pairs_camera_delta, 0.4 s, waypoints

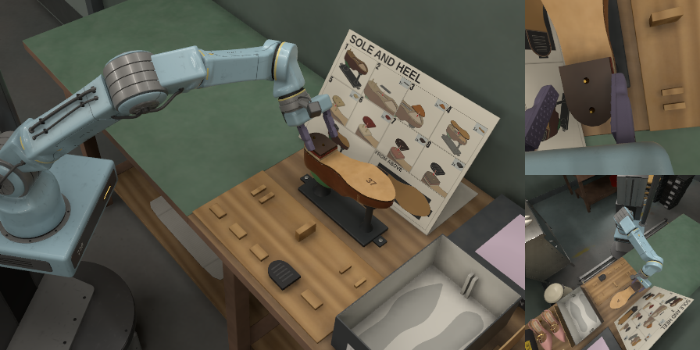R 108 -68 1327, 39 89 24, -78 46 -44, 58. Base. Camera 1073, 0 -68 -73

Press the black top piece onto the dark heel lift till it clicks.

position x=-2 y=-3 z=-9 | base forward=+0 left=+0 turn_left=+0.0
